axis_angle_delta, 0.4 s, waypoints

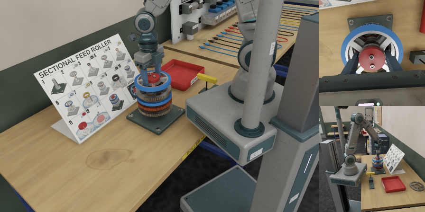R 296 280 180, 0 -1 -100, 33 -94 1, 61. Base. Camera -476 663 682, 71 -37 -59, -51 -86 -7

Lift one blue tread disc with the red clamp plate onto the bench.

position: -0.7 4.4 3.4; rotation: 0.38 0.13 -0.92 0.4; gripper: 5.1
base: 0.0 0.0 0.0
